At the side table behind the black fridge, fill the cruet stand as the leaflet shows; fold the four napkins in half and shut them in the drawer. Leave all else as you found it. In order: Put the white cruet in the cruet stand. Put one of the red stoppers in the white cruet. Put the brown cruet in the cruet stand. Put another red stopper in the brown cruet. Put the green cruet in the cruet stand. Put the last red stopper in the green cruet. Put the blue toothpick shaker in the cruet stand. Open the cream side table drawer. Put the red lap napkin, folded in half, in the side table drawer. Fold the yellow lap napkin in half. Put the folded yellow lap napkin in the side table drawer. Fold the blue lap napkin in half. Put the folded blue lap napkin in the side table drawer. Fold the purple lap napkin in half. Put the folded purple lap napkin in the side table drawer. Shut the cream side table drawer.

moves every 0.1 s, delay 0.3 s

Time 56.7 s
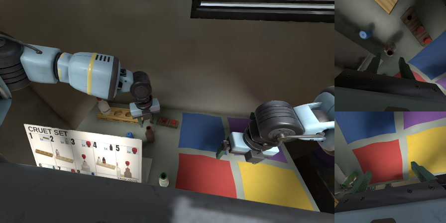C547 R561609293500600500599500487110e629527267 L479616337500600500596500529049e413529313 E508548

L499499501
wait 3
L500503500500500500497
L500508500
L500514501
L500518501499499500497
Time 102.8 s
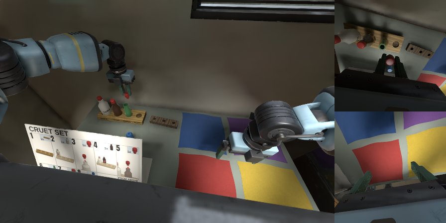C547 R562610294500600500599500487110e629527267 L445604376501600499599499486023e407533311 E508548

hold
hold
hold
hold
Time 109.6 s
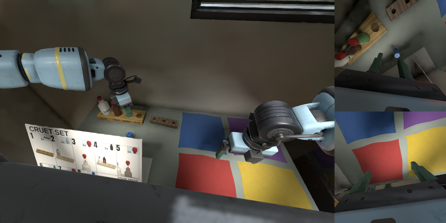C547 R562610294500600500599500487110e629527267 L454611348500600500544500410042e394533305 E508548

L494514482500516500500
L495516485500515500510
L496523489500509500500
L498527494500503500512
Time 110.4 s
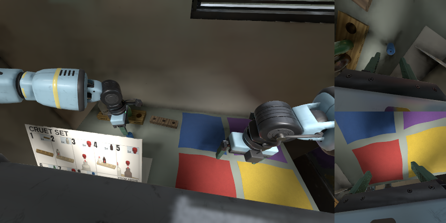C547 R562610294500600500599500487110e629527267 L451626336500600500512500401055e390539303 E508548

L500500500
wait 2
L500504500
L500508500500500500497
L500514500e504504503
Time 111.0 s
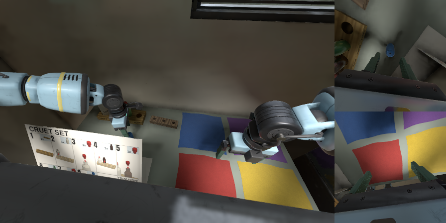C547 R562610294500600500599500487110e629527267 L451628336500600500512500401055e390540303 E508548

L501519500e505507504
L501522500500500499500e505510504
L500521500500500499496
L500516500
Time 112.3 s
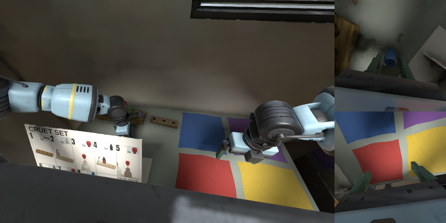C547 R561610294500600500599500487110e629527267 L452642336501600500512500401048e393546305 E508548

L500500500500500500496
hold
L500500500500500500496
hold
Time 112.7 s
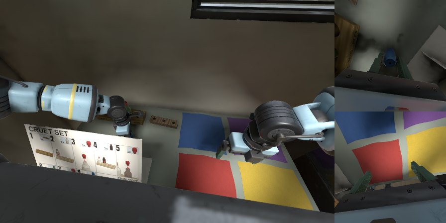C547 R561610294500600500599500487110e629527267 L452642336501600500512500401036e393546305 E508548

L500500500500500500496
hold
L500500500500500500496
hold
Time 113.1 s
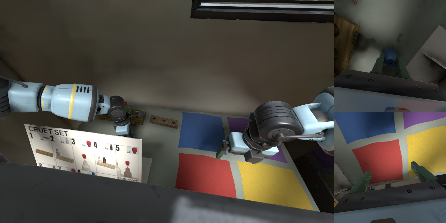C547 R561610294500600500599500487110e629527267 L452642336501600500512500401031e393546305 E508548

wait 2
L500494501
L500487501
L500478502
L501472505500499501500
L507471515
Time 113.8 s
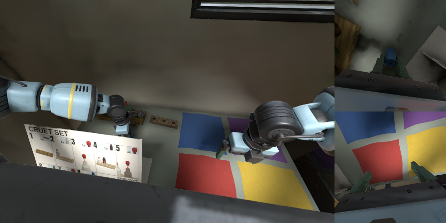C547 R561610294500600500599500487110e629527267 L452639336501600500512500401031e393545305 E508548

L514475526e518488510
L519484536e527493515
L523492541e533501518
L521500542e535508517
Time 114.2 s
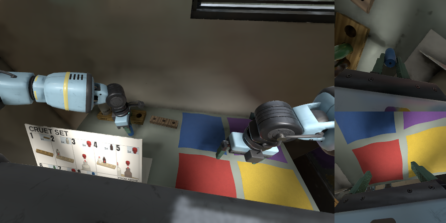C547 R562610294500600500599500486110e629527267 L455627343500600500513500401031e395540306 E508548

L517501543e535509515
L511502540
L506506533
L504504524
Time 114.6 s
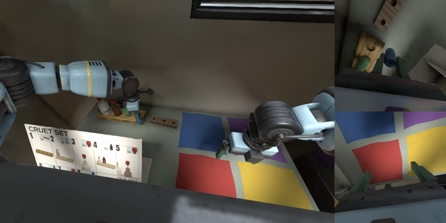C547 R561610294500600500599500487110e629527267 L463625361500600500513500401031e410542313 E508548

L502503515
L501502507
L500500502
hold
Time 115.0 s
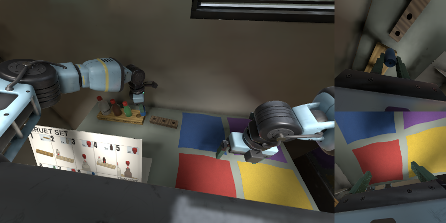C547 R561610294500600500599500487110e629527267 L465627372500600500513500401031e419546316 E508548

hold
hold
L488502503
L478504506500501499500
L478511505
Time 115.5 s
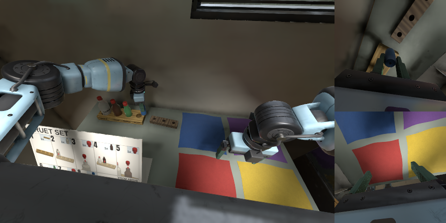C547 R562610294500600500599500487110e629527267 L465627373500600500513500401031e419546316 E508548

L485516503
L492511501
L498503501
L501500500e503497501
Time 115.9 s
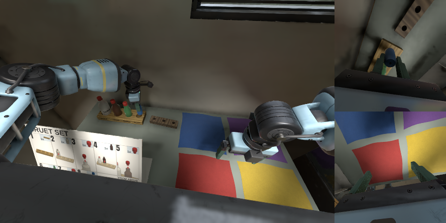C547 R562610294500600500599500487110e629527267 L458631374501600500512500401031e416550315 E508548

Le503497501
hold
hold
hold
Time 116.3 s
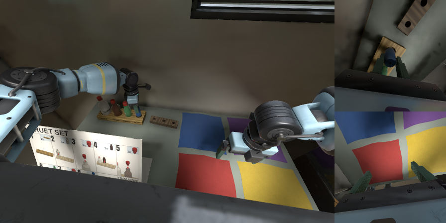C547 R562610294500600500599500487110e629527267 L457632375500600500512500401031e416549315 E508548

L500501500
L500502500
L500503500
L500504500
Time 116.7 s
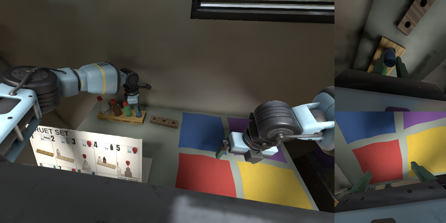C547 R562610294500600500599500487110e629527267 L456633375500600500512500401031e416550315 E508548

L500505500
L500505500
L500505500
L500505500
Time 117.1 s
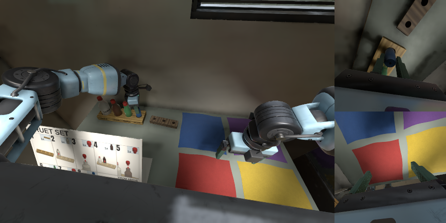C547 R562610294500600500599500487110e629527267 L456634375500600500512500401031e416551315 E508548

L500505500
L500505500
L500505500
L500505500
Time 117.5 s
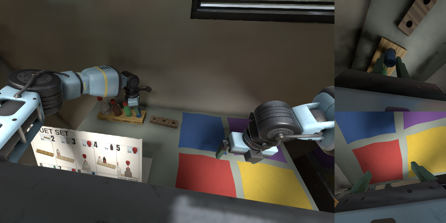C547 R562610294500600500599500487110e629527267 L456637375500600500512500401031e417552315 E508548

L500505500500499501500
L500505500
L500505500
L500500500
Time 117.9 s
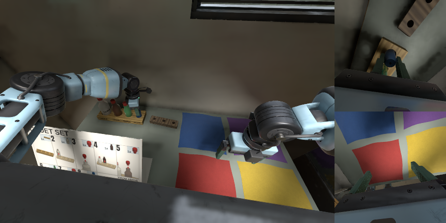C547 R562610294500600500599500487110e629527267 L456639375500600500513500401031e418553316 E508548

hold
hold
hold
hold
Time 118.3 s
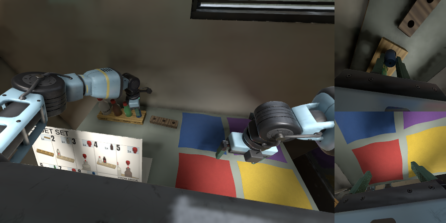C547 R562610294500600500599500487110e629527267 L456639375500600500513500401031e418553315 E508548

hold
L500500500500500500519
hold
hold
hold
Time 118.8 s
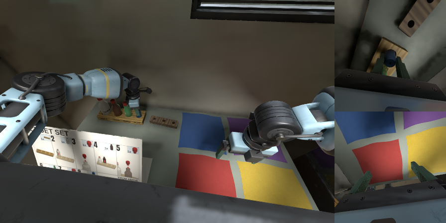C547 R562610294500600500599500487110e629527267 L456639375500600500513500401038e418553315 E508548

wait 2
L500495500
L501488500
L501479500500501500500
L503473499
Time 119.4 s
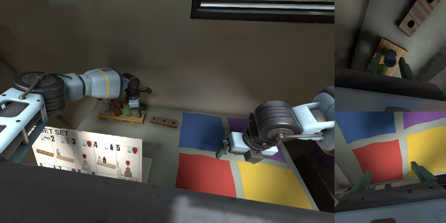C547 R562610294500600500599500487110e629527267 L456639375500600500513500401050e417553315 E508548

L507465497
L512462493499501499500e497477499
L520465487499502500500
L527471482500503500500
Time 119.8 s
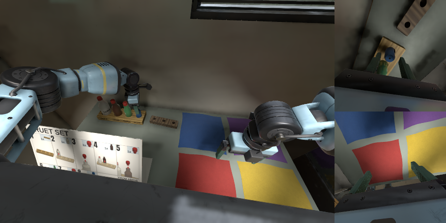C547 R562610294500600500599500487110e629527267 L458628375500600500512500401050e415547315 E508548

L530476479500504500500
L530476479500503500500
L531477478499503500500e510483501
L531478477499503500500
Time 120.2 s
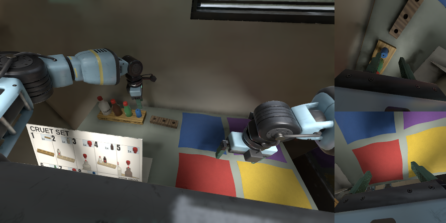C547 R562610294500600500599500487110e629527267 L467614369500600500509500400050e416539315 E508548

L530481474500504500500
L528484470500504500504
L526488467499505500500
L525491465499505500500e509489500
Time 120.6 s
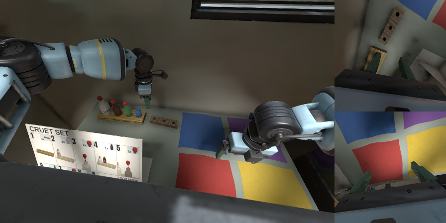C547 R562610294500600500599500487110e629527267 L481604359500600500504500400050e420532315 E508548

L525493464500505500500e511489500
L525493464500505500504e512491500
L525492464500505500500e514491500
L524493464499505500500e516492500
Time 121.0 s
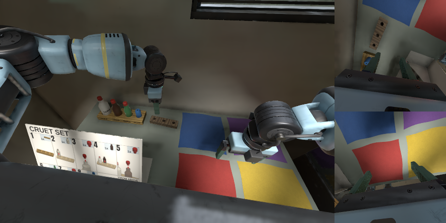C547 R562610294500600500599500487110e629527267 L493599344500600500497500400054e424527315 E508548

L521494469499504500500
L518494474500503500500
L512497481500503500500
L508497488500502500503
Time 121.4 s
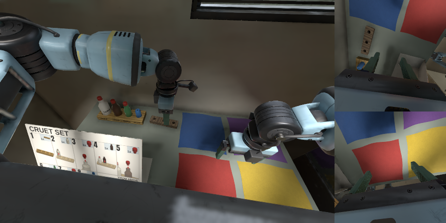C547 R562610294500600500599500487110e629527267 L504596329500600500489500401058e430524315 E508548

hold
hold
L500500500
hold
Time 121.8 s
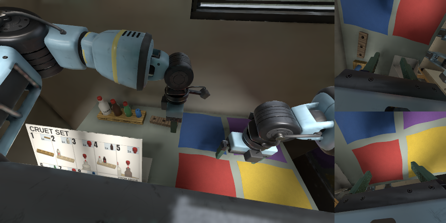C547 R562610294500600500599500487110e629527267 L509595322500600500486500401061e434523316 E508548

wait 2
B498500500
B492500500
B483500500
B473499500
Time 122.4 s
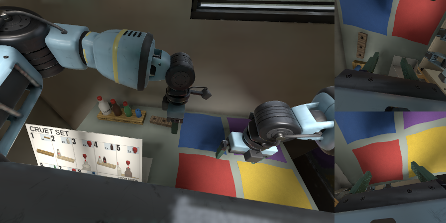C547 R562610294500600500599500487110e629527267 L509595321500600500486500401061e434523315 E508548

B465499500
B457499500
B450499499
B445499499
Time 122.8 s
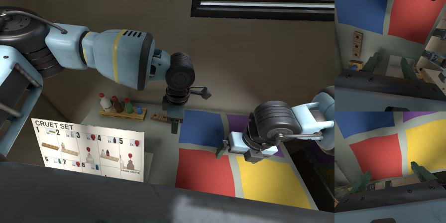C547 R562610294500600500599500486110e629527267 L509595321500600500486500401061e434523315 E508548

B440498500
B436498500
L500500499 B433498500
B431499499
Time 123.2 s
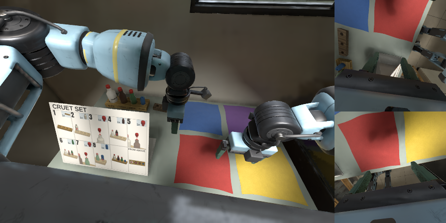C547 R562610294500600500599500487110e629527267 L509595321500600500486500401061e434523315 E508548

B431499499
B432499500
B435498500
B438498500
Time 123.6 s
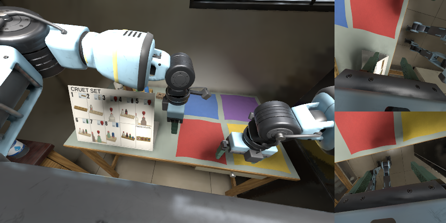C547 R562610294500600500599500487110e629527267 L509595322500600500486500401061e434523316 E508548

B442498500
B447499500
B454499499
B461499499
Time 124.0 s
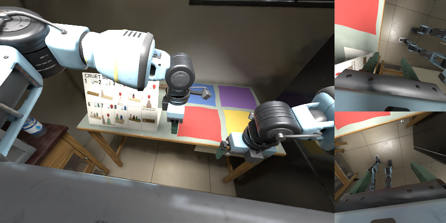C547 R562610294500600500599500487110e629527268 L509595322500600500486500401061e434523316 E508548

B469499500
B478500500
B487500500
hold
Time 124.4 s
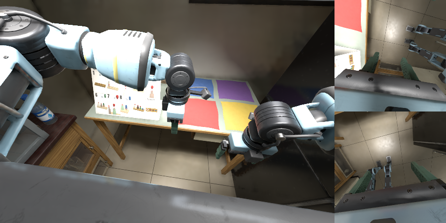C547 R562610294500600500599500487110e629527268 L509595322500600500486500401061e434523316 E508548

hold
hold
hold
hold
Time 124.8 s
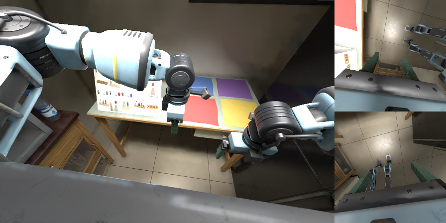C547 R562610294500600500599500487110e629527267 L509595322500600500486500401061e434523316 E508548

hold
hold
hold
E497500
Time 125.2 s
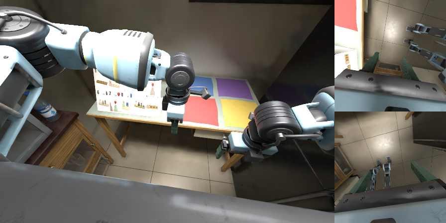C547 R562610294500600500599500487110e629527267 L509595322500600500486500401061e434523316 E508548

E479496
E449490
E419484
E402481
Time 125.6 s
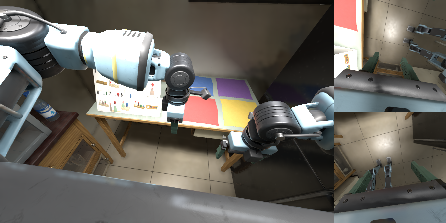C547 R560610295500600500599500489110e628527270 L507595322500600500488500401061e432523314 E507548

E407481
E432486
hold
hold
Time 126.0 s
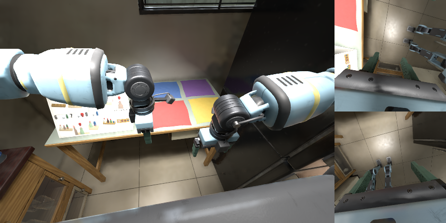C543 R533612311500600500597500526110e606529312 L474596316500600500525500403061e407524282 E485544

hold
hold
hold
hold
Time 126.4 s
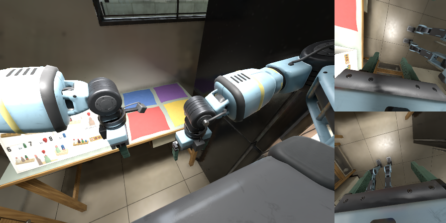C541 R523612315500600500593500538110e594529325 L463597312500600500537500407061e401525269 E478542

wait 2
R497502501499501501500
R492506503498501504500
R488509505497502506500
R484512508497503508500
R480516511496504510500e499512503
R477519515495504512500e499514503
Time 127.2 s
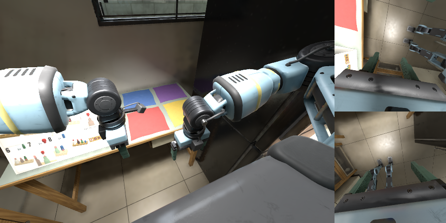C541 R520614315496600498593504537110e594531325 L463597312500600500538500407061e401525269 E478542

R475521518496505514500e500518503
R475523522497507516500e500521502
R476527527498508517500e502523501
R479528532500508518500e501524500
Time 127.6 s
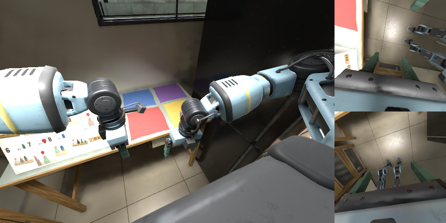C541 R511621321480598492593521530110e593538327 L463597312500600500538500407061e401525269 E478542

R483531536502509518500e501526500
R489532539504510517500e502528499
R495533541505510516500e503529497
R503533542507510515500e503528495
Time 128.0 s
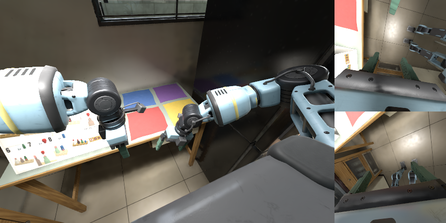C541 R501633333455589494587545519110e593549328 L463597312500600500538500407061e401525269 E478542

R510534541510510514500e504528494
R517534540512510512500e504528493
R524533537512509510500e504527492
R528529534513509509500e505525491
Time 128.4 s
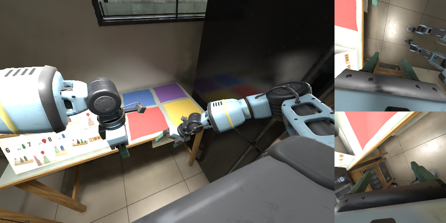C541 R499648351436576509577563511110e594561326 L463596312500600500538500407061e401525269 E478542

R532528529513508507500
R534524525514507505500
R533521519513505504500
R531517515511505503500
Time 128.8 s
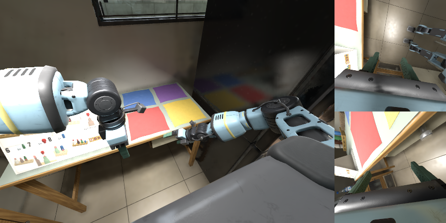C541 R509661365428562530568572514110e596571322 L463596312500600500538500407061e401525269 E478542

R528513511510504502500
R524511507509503501500e502510494
R519508505507502500500
R513505503505502500500
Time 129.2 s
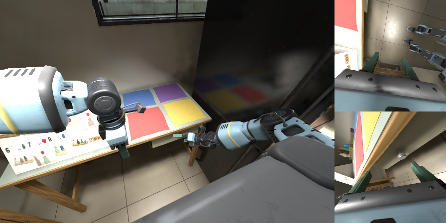C541 R523670373428551546565573522110e598579318 L463596312500600500538500407061e401525269 E478542

R508503502
R503501500501500500500
hold
hold
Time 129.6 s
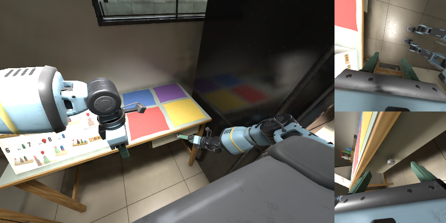C541 R531673375429546553565571527110e598582316 L463596312500600500538500407061e401525269 E478542

hold
R498501502500500500494
R496503503500500500480
R493504504
R491505506500500500477
